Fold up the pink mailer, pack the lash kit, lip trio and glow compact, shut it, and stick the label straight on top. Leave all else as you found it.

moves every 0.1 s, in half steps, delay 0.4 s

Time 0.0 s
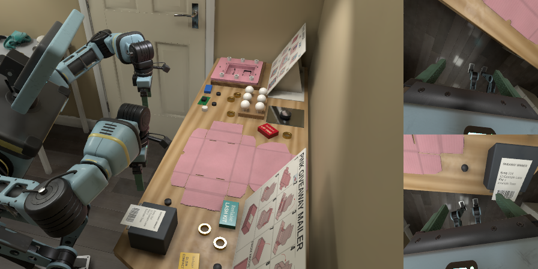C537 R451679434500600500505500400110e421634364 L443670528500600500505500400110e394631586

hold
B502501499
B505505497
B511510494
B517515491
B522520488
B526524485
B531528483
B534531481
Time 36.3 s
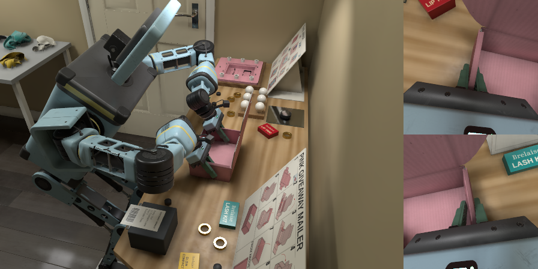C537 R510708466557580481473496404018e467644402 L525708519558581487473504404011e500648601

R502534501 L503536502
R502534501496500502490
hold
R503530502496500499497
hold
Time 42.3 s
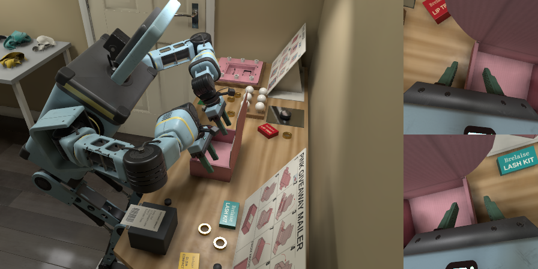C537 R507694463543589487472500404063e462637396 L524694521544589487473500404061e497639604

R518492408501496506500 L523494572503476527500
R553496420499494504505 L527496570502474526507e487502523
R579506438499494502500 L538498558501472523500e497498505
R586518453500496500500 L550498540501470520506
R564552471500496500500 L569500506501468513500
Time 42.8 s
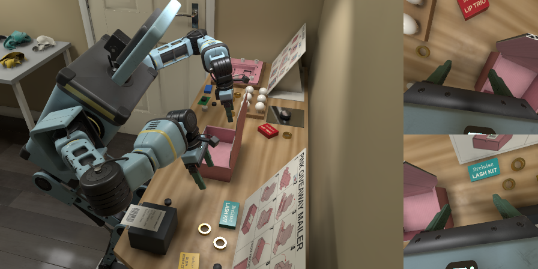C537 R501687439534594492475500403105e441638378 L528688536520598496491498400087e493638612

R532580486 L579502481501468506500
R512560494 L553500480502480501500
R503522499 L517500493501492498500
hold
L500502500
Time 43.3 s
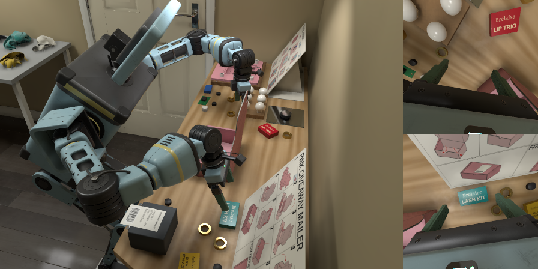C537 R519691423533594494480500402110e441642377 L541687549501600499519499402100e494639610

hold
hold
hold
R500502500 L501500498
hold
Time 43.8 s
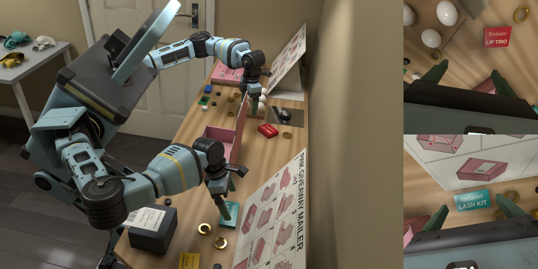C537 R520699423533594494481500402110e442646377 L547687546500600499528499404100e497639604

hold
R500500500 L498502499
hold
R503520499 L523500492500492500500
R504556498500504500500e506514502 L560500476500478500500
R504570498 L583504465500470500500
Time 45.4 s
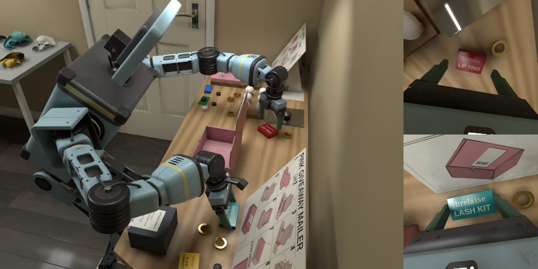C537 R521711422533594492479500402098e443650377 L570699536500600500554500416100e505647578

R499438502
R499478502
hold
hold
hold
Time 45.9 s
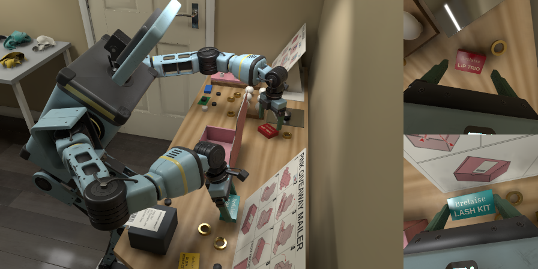C537 R521700422534594492479500402098e443647377 L570699536501600500554500416100e505647578

hold
hold
L501500503
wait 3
R494458501
R485422507e492464502
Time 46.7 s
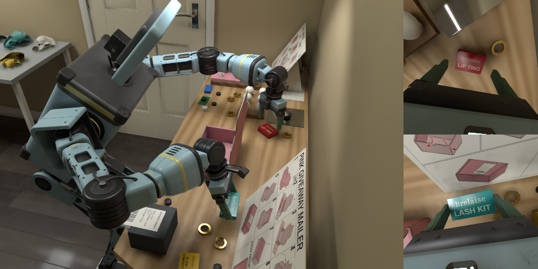C537 R521700422533594492479500402098e443646378 L570699536500600500554500416100e505647578

R456430521500502500500e483468496
R429468536502504501500e476484488
R421490547502504501500e483488493 L498500499
R427498559500504500500e501486506
R464502577e535482527
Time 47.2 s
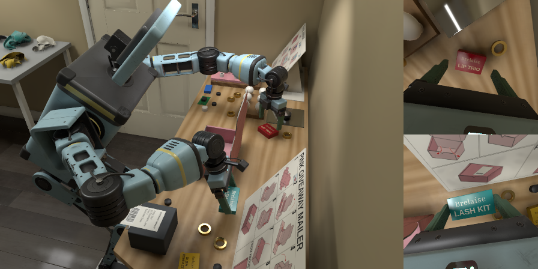C537 R519691423533594492479500402098e442642377 L570699536500600500554500416100e505647578

R504500593502502501500 L502498501
R527502599
R533502596500502500500
R534502594
R536502596e567488583
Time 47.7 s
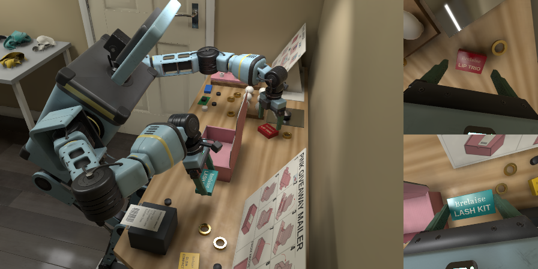C537 R503687437533594491475500403098e441637378 L569699536501600500554500416100e505646578

R536502596e560490585
R536500596500502500500e555492589
R536502596e548496589
R534510592e540502586
R528536573501500498500
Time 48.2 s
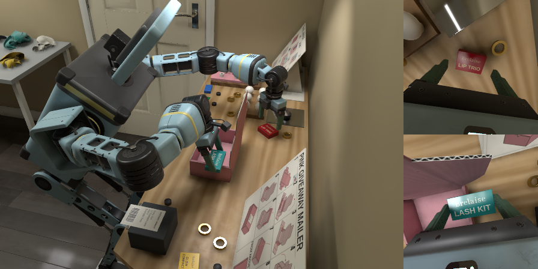C537 R511687464532594491474499403098e462634398 L570699536500600500554500416100e505647578

R519566550
R510588524
R504592508
R500570500
R498538499
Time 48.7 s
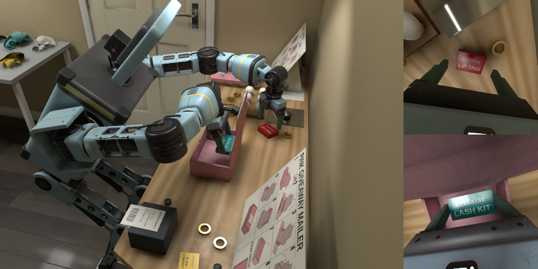C537 R521691488532594490473499404098e475634421 L570699536500600500554500416100e505647578

R498516499
R498506499500500500511
hold
hold
hold
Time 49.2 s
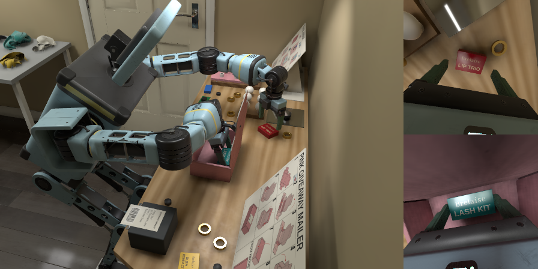C537 R522710491533594490473500404098e478645425 L570699536500600500554500416100e505647578

hold
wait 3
R502498501
hold
hold
hold
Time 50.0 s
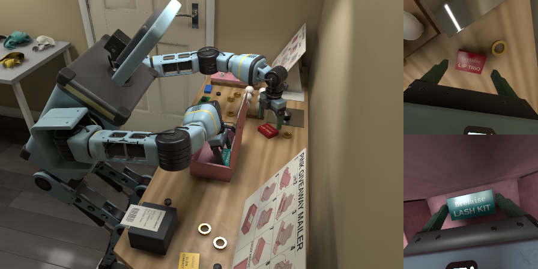C537 R522711491533594490473500404109e478645425 L570699536500600500554500416100e505647578

R498452499 L501538503e499512504
R498406496 L501572506500502500500e501526506
R493394483502500501500 L501564506e499526504
R485414463501498506500 L500534500498500499469e502518504
R476444430501496506500 L501514498
R466478406502496508492
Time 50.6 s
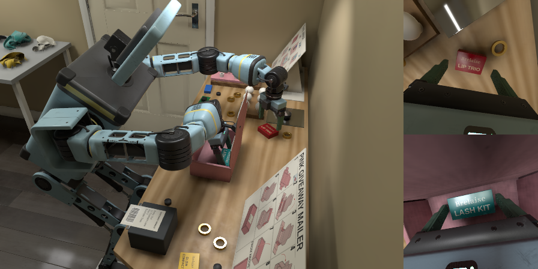C537 R522707491533594490473500404109e478643424 L570702536501600500554500416100e505648579

R461496395502496508500 L500500500
R461500395502494508491
R461500395500494510500e437504412
R461500395502496511489 L500492500500500500492
R461500395502496511500 L500454500
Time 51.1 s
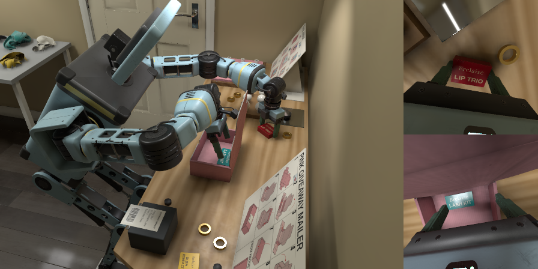C537 R517688477529595492475500403104e470634410 L570711537501600499554499416075e505652579

R463500402502496508500 L500420500
R474500439 L500434500
R490500479499498502500
hold
R503500502499500502500
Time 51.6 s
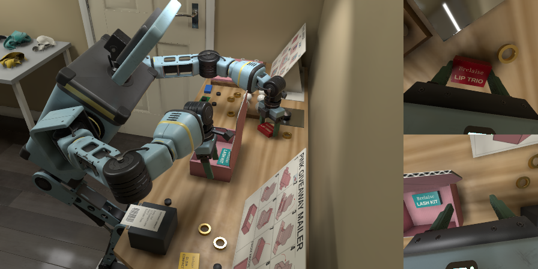C537 R506687449521598496480500402084e452637386 L570708537501600499554499416075e505650580

hold
L498498499
hold
hold
R487500455501498503500 L493456503500504500500
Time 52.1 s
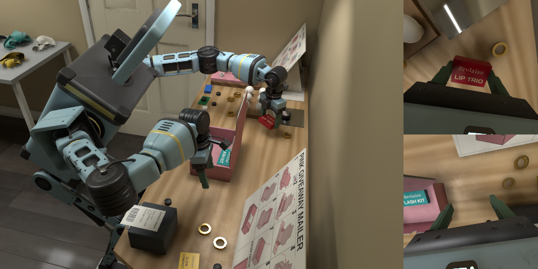C537 R503687441519598496482500402084e446639381 L570700537501600499554499416075e505646579

R474498411501496506496e429514451 L482416509500508500500
R470498399501494503500e421512453 L456428521500516500500
R477500406500494500500e427514462 L433470534502524501500
R483500408499494502500 L419494546501530503500
R483500398499494502500 L408496548499534502500
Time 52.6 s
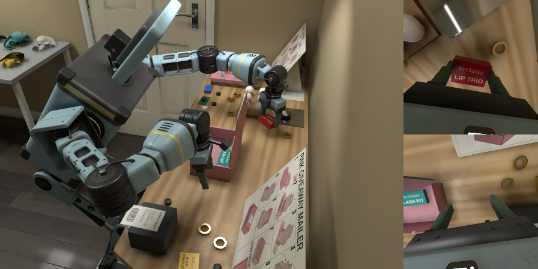C537 R502687437518598496482499402084e443639379 L569697538501600499553499415075e504645580

R480500391500494500500 L400498545499536502500
R478500388500494500500 L397500540501538503500e454498587
R479502390499492502500 L406502510501536503500
R479506393499492502500 L421502460501532503500
R485532409498494499500 L435502421501528503500
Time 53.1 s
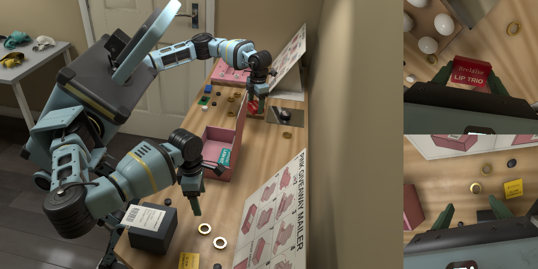C537 R495687411517599498488500401080e423644369 L552687547502600499532499405075e498639603

R493572444 L446502402502524501500
R495574475 L450504400500522500500e529486437
R497538493 L451502398499522502500e527484433
R500506500500500500500 L452500401499522502500e526486423
L453502399500522500500
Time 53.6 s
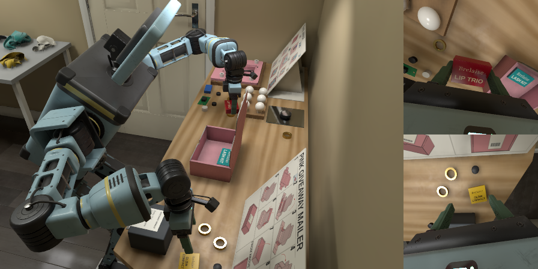C537 R490690382517599499495500400080e406650365 L528687543501600500501500400075e493638612

L456518409498520499500
L463546423498516499500
L475576451500510500500
L490598479e512544479
L498590496
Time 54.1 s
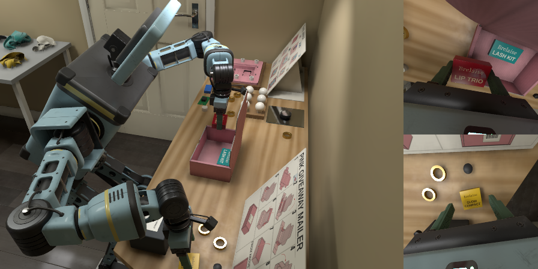C537 R489699379517599499495500400080e404652364 L515687516501600500480500402075e500635592

L499558502
L499526502
hold
L502502501500500500510
hold
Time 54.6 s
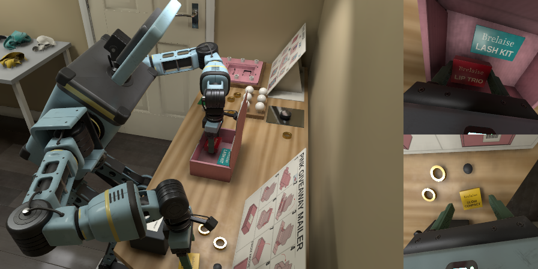C537 R489700379517599499495500400080e404652364 L509707505501600500472500404075e504644581

L500500500
hold
hold
hold
R503538499500502500500 L500458500
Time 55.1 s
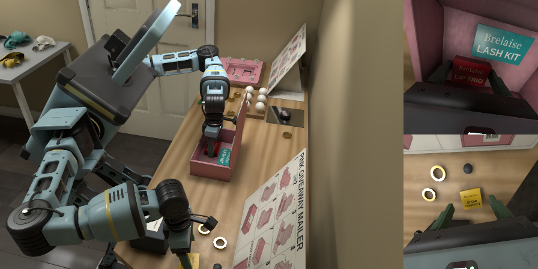C537 R489699379517599499495500400080e404652364 L509710505501600500472500404085e504646582

R503572499500504500500e499506497 L502416501
R501564498 L505400503
R501532498500500500469 L506406512498500499500
R500514500500500500500 L516418533495500497500e484460537
L527430553493500495495
L533440564495500494500
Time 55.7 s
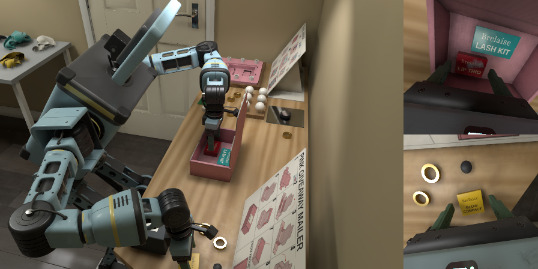C537 R490709379517599499493500400080e405653364 L509699505501600500472500404085e504642582

L536444571495500494492
L536446571493498493500
R500490500500500500493 L538446572493498493490
R500454500 L536448571493500493500e468490560
R500420500 L534450567493500493500
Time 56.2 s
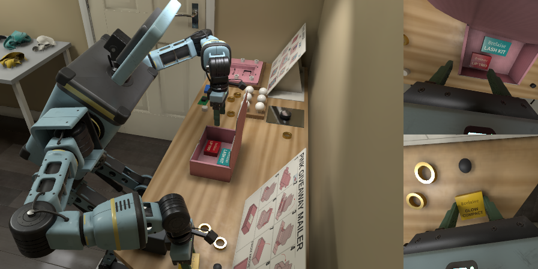C537 R490712379517599499493500400055e405654364 L516679517505600495472497404075e499633594

R499438502 L521468544
hold
R501500498 L501500498500500500500
hold
L500500500
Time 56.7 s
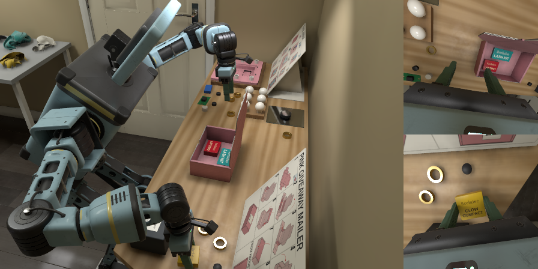C537 R490701379517598499493500400055e404652364 L525664536512599488472491404065e491631611

hold
hold
hold
hold
R502456508 L516478530497500498500
R504418522500502500500 L529458557495500494495
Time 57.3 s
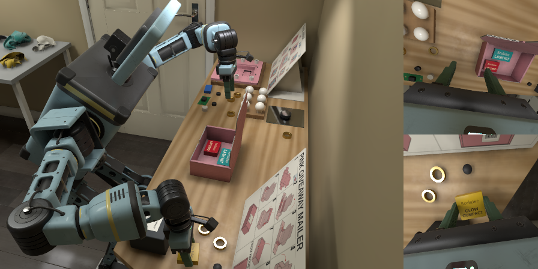C537 R490700379517599499493500400055e405652365 L526664536512599488472491404065e491631612

R509430557500504500500 L521466546
R515468591500506500500e542474510 L506490516498500499500
R519492606500506500500
R520498609500506500500
R519500610500506500500
R517500609500506500500
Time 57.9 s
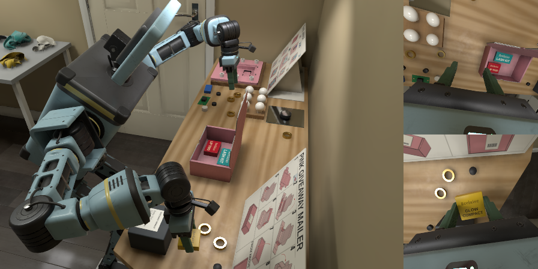C537 R491688385517599499492500400055e408649365 L529658544514598485472489405060e488631617

R517500609502506501500e575476532
R518500607503506499500 Le497494501
R517500609501506498500
R514500610500506500500 L500498500
R510502609502506501500
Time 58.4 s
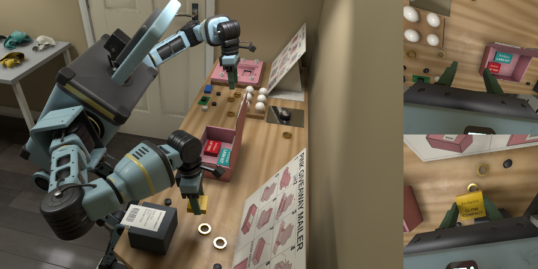C537 R496687414517599497485499401055e426644370 L529658544514598485472489405060e488631617

R509502611503506499500
R508502608501506498500
R510500609500506500500e569480577
R509500611500506500500e564480583
R506506607500504500500e557486586
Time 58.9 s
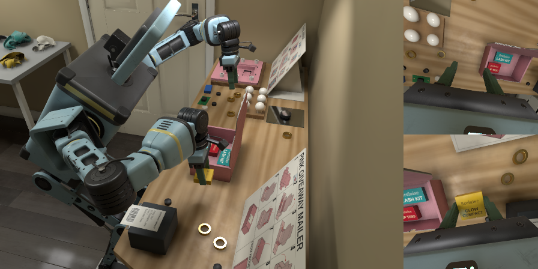C537 R500687444516599496479499402055e447637383 L530658544514598485472489405060e487630617

R506532589501504498500
R507562568501504498500
R504590537
R502598511
R498574499
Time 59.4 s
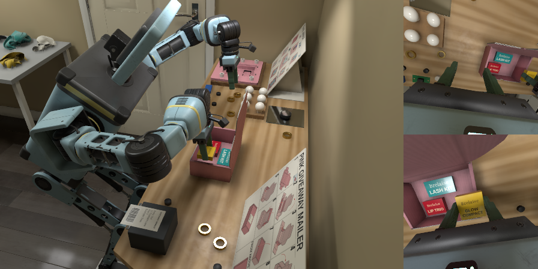C537 R503688474516599495474499403055e466633404 L530658544514598485472489405060e487630617

R498540499
R500516500
R501504498500500500510
hold
hold
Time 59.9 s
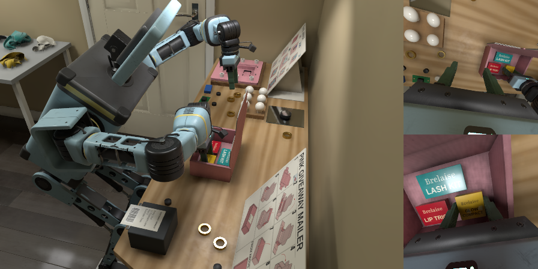C537 R503709483516599495472500404055e473644412 L530658544514598485472489405060e487630617

hold
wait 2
R500460500 L502472480501500498500
R500418500e490450498 L502444458502500497504e506484480
R498400492 L500432447503500495500e515454443
R498406482502500501497 L502436448505500496503
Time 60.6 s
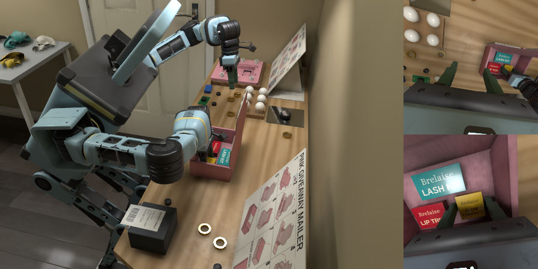C537 R504711483517598495472500404065e473645412 L530658544514598485472489405060e487630617

R499424456504500501500 L504440445505500496500
R499444428506500502485 L505446440503500495500
R497458413509500501500 L505460430503500495500
R499464410509500501483 L506474424503500495503
R499466410507500500500e440500432 L509488421503500495500
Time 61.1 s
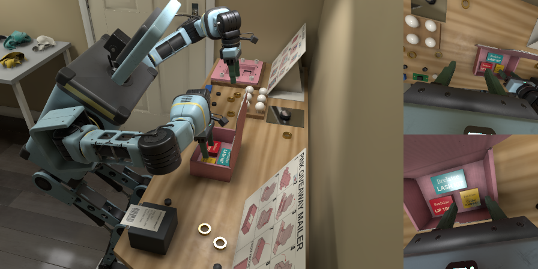C537 R503692481517599496472500404062e470634410 L530645534517598487472492404067e490622606

R505466411506500502482e443502441 L510496422503500495500
R526464423507500507500e465502466 L509500421502500497500
R549464437507498515482 L510504419502500497500
R569464450506498516500 L510514426502500497500
R571470464505498518500 L508524440502500497500
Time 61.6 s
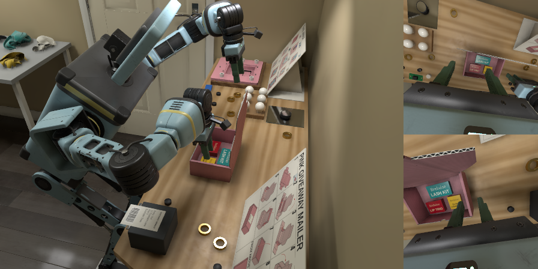C537 R503679459516599503472507404032e455634391 L531636515521597490471496404070e493614586

R544482482 L504518466
R515494496501500503500
hold
hold
hold
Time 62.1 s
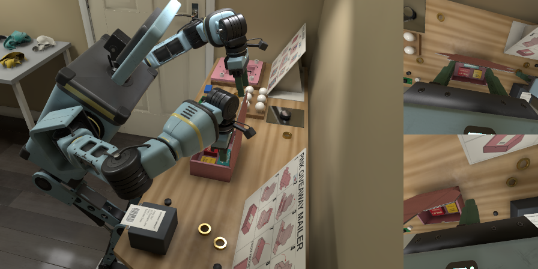C537 R516670442504599510473511404000e455634390 L533638495523597493471500404070e494613566

hold
L500512500500498500500
L501524498
L503524499
L499516502
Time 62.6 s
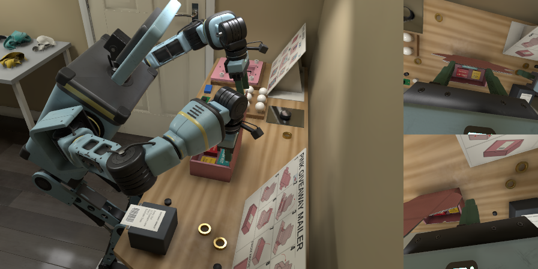C537 R518669442503599510472511404000e456633392 L533639494524597493471500404070e494614565

L487508505e498496513
L475508507
L463512511
L455518513
L455526513
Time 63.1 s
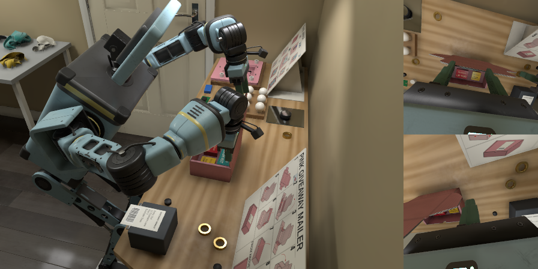C537 R518669442503599510472511404000e456633392 L533643494524597493472500404070e495615566

L455538513501500503500
L462552510
L473564508
L482570505
L488562504e510520514
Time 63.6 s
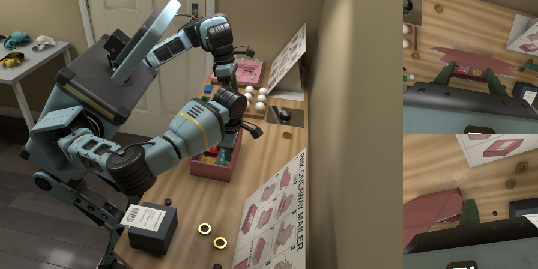C537 R518669442503599510472511404000e456634392 L523644497525597493472500404070e494614573

L494552501e509518508
L503536499e507514500
L513484495e497494493
L524430497e489474485
L536416511499500504500e487474491
